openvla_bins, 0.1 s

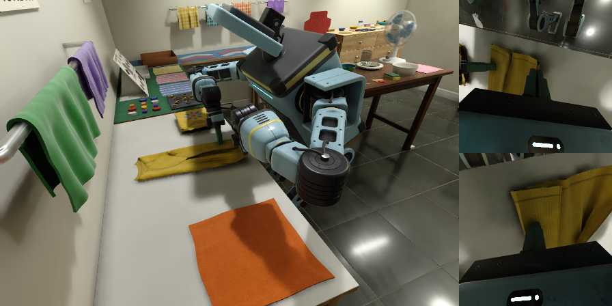R -40 -50 1052, 19 97 17, 28 12 -95, 0. L 57 -10 902, 4 47 88, 32 83 -46, 3. Base. Camera 1349, -5 -82 -56

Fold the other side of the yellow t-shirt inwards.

128 128 128 128 128 128 0 129 131 126 124 130 125 12 128 128 128
